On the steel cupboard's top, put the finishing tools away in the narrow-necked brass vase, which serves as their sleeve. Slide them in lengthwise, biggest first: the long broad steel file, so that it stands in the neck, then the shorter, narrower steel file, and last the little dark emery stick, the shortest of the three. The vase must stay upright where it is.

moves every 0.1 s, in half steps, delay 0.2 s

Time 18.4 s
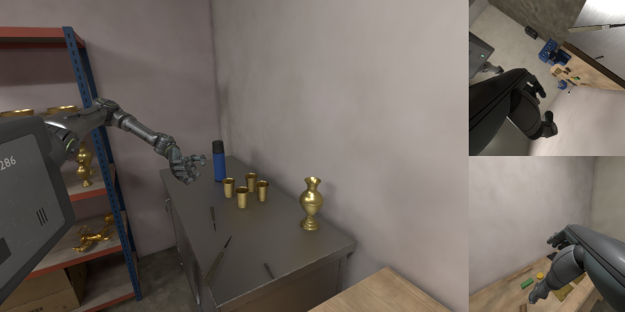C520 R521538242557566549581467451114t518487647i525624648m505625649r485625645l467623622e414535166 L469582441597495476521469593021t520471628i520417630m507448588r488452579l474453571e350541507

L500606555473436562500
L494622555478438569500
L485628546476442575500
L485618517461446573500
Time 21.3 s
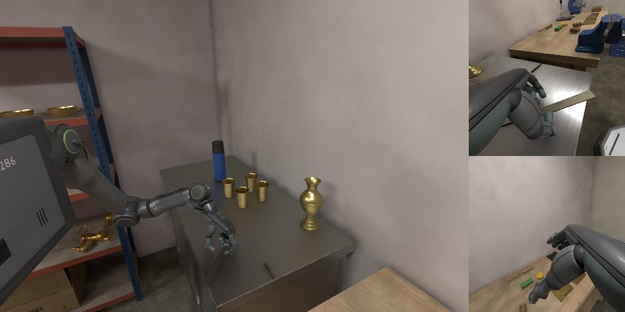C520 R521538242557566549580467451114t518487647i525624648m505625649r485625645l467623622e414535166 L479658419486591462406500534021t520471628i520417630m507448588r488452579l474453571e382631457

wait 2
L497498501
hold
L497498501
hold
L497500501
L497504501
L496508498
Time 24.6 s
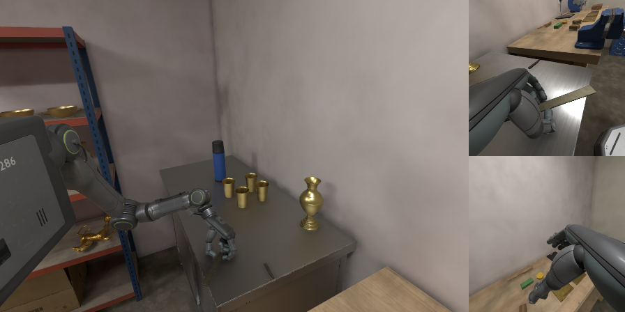C520 R521538242557566549580467451114t518487647i525624648m505625649r485625645l467623622e414535166 L478663418486591462406500534011t521466628i521425630m507448588r488452579l474453571e380633454

Lt500496500i500505500
Li500505500
Lt500500499i500502499
Lt500497498i501504497m500500498r500500498l501500498
Lt500497498m500500497r500500497l501500497
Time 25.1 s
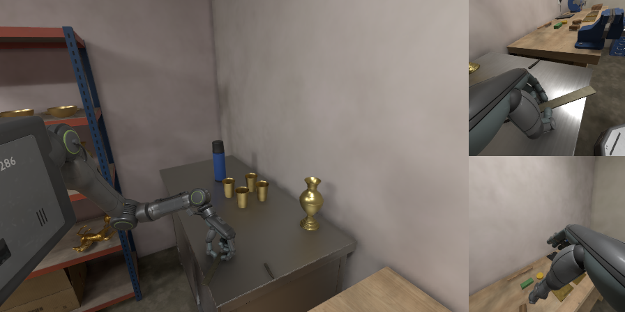C520 R521538242557566549580467451114t518487647i525624648m505625649r485625645l467623622e414535166 L478663418486591462406500534007t521464628i522430630m507448588r488452579l474453571e380633454

Lt500495498i501505498m500500496r500500497
Lm500500496r500500496l500500497
Lt500494498i501506498m500500496l501500497
Lm500500496r500500497l501499497
Lm500500496r500499497l501499497
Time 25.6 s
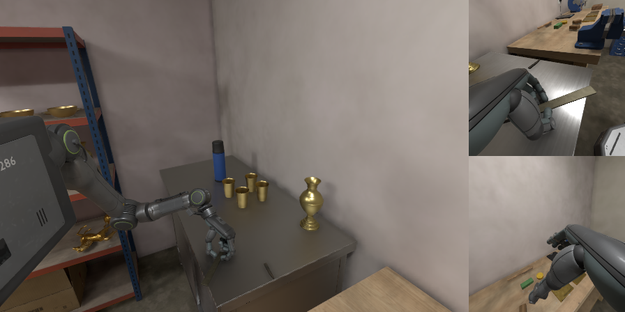C520 R521538242557566549580467451114t518487647i525624648m505625649r485625645l467623622e414535166 L478663418486591462406500534006t521463628i522430630m507448583r488453574l475453567e380633454

Lm500500496r500499497l500499497
L498496504501502498500m500500496r500499497
L499492506504502497500m500499497r500499497l500499497
L504484511509502495500
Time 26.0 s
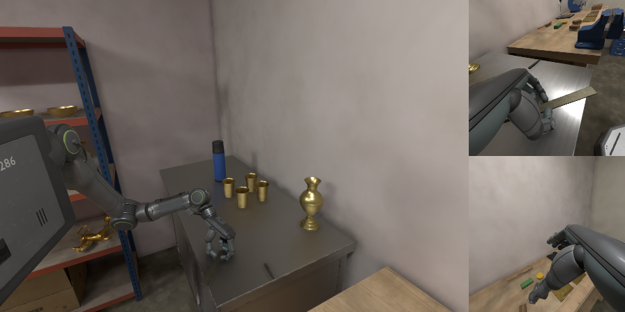C520 R521538242557566549580467451114t518487647i525624648m505625649r485625645l467623622e414535166 L478663418486591462406500534006t521463628i522430630m507448579r489452571l475452564e380633454

L508476515514504493500m500498498r499499498l500499498
L513464519521506492500
L517456526527508489500t501493497r499498499
L520446532533510487500t501492497i501507496
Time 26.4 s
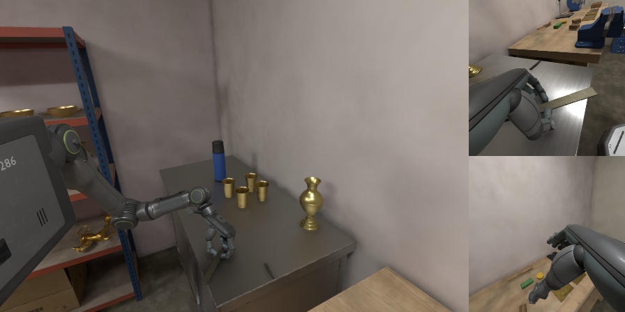C520 R521538242557566549580467451114t518487647i525624648m505625649r485625645l467623622e414535166 L480661420488594467407501536007t520463628i522431630m507446575r488451568l474451561e382632455

L524440538538510485500t501491496i501509495r500498499
L530436540542512482500t501490496i501510495
L531436541542512480500t502489495i502511494
L535434543543512478500t502487494
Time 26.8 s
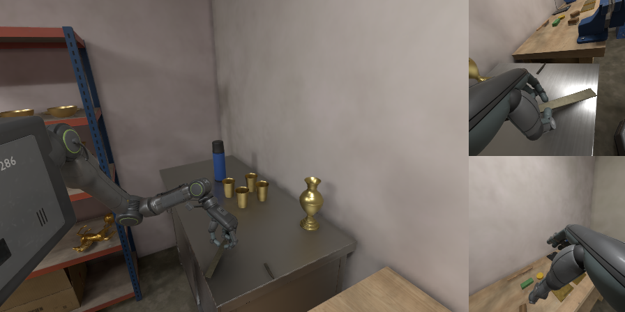C520 R521538242557566549580467451114t518487647i525624648m505625649r485625645l467623622e414535166 L483654425493598483408501540007t520463628i522431630m507446574r488449567l474451561e385630457

L539432545543510478500
L545428545543510478500i502512493
L552424544544510477500
L562416542542508478500
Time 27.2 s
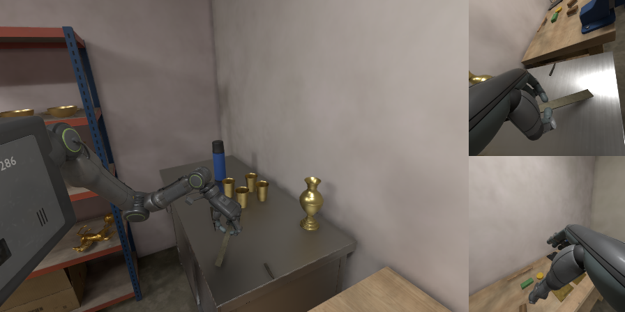C520 R521538242557566549580467451114t518487647i525624648m505625649r485625645l467623622e414535166 L489644433504600507411501546007t521463629i521431630m507446574r488449567l474451561e392627460

L572408540540508477500
L581400538536506479500
L585396536531506481500
L587394532525504485500
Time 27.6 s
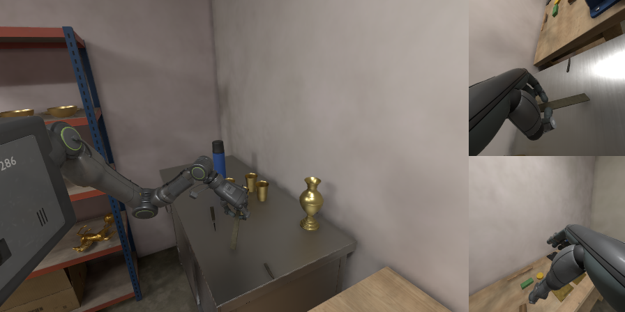C520 R521538242557566549580467451114t518487647i525624648m505625649r485625645l467623622e413535166 L500631441518594529414501551007t521463629i521431630m507446574r488449567l474451560e401624461

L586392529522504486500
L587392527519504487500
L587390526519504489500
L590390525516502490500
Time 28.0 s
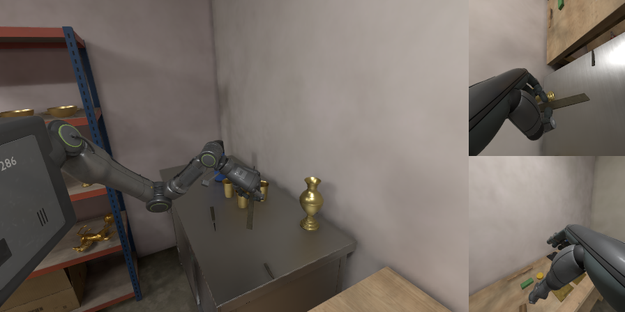C520 R521538242557566549580467451114t518487647i525624648m505625649r485625645l467623622e413534166 L517612447528586543416500553007t522463629i521431630m507446574r488449567l474451560e421614461

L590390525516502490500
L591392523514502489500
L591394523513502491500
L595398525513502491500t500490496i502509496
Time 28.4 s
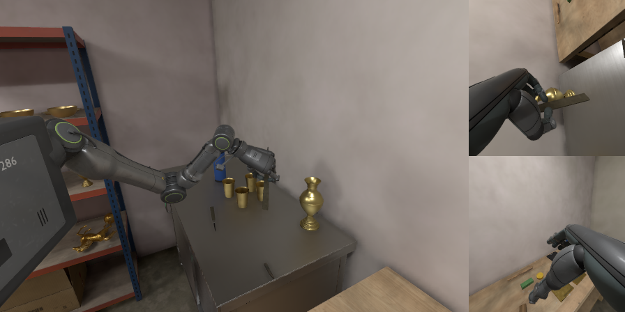C520 R521538242557566549580467451114t518487647i525624648m505625649r485625645l467623622e413534166 L530597451532580550416500555007t522463629i521431630m507446574r488449567l474451560e433606461

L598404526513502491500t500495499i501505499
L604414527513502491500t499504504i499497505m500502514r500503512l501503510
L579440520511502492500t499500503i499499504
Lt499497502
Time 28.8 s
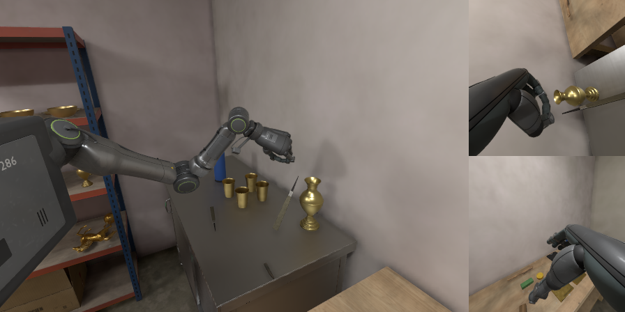C520 R521538242557566549580467451114t518487647i525624648m505625649r485625645l467623622e413534166 L548578455537574556417500556000t522454625i524440627m507446575r488449567l474451561e450590457

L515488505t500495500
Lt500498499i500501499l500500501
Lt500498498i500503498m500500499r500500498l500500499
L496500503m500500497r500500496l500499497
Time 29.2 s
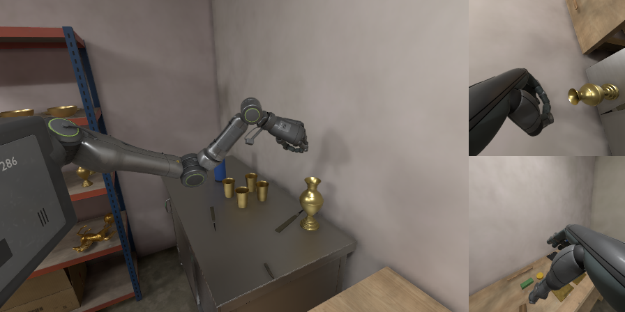C520 R521538242557566549581467451114t518487647i525624648m505625649r485625645l467623622e413534166 L557573457539571558417500556000t521453628i523438631m508448588r488452578l475454570e454587455

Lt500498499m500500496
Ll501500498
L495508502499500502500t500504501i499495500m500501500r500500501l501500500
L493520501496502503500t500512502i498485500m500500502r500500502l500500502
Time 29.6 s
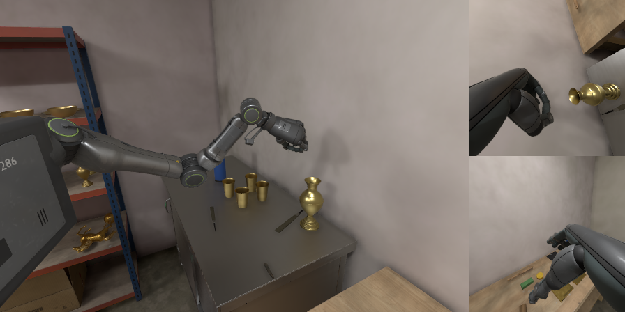C520 R521538242557566549581467451114t518487647i525624648m505625649r485625645l467623622e413534166 L557573457540571558417500556000t520453628i523439630m508448584r488452575l474453568e454587455

L488542503493504506500t500515499i498481500m500500503r500500502l500500502
L483566503489506508500t499514500i498484500m500500503r500500502l500500502
L478592505486508511500i499492500r500500502l500500502
L474612503482508514500t500504500
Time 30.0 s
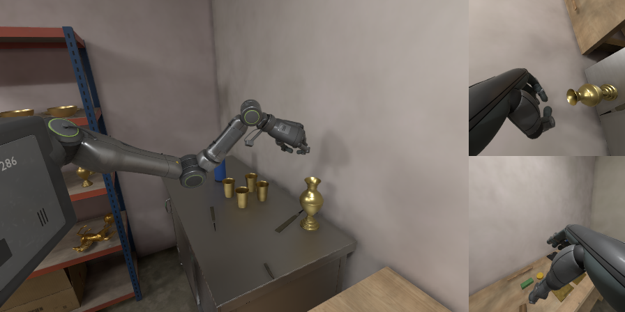C520 R521538242557566549581467451114t518487647i525624648m505625649r485625645l467623622e413534166 L556577457539573556418500557012t520466628i521422630m508448587r488452577l475453569e452589456

L471628504482510516500
L468636503479510517500
L468638503479510517500
L465640504479510517500
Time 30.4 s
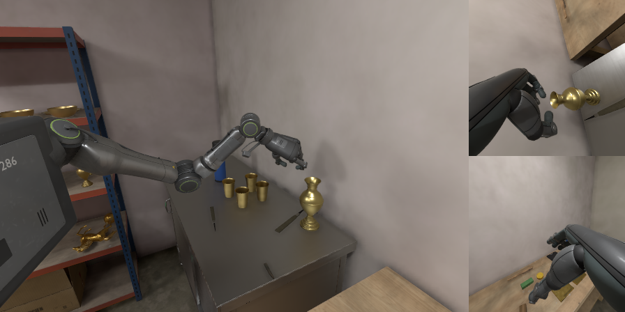C520 R521538242557566549581467451114t518487647i525624648m505625649r485625645l467623622e413534166 L552595457535580548421498561021t520471628i520417630m508449588r488452578l474453571e444597458

L465640504479510517500
L465640504479510517500
L468640503477510516500
L471640502477510516500
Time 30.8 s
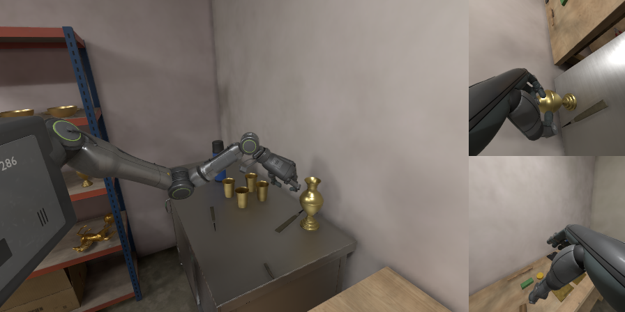C520 R521538242557566549581467451114t518487647i525624648m505625649r485625645l467623622e413534166 L547619457529588536425498566021t520471628i520417630m508449588r488452578l474453571e437604459

L477638502477508516500
L483634503479508517500
L496616503482506516500
L503594504484504515500
